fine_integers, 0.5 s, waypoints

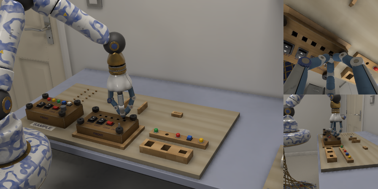R 430 -199 102, -1 -4 -100, 3 -100 4, 10, tips 0 -11 146, 12 7 146, -13 7 147. Base. Camera -598 -894 766, 77 46 -44, 48 -87 -7
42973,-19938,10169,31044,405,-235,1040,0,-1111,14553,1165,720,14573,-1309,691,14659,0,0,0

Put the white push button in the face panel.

43074,-20025,8634,31070,430,-190,0,0,-673,14340,150,497,14080,-9,291,13959,3,74,0
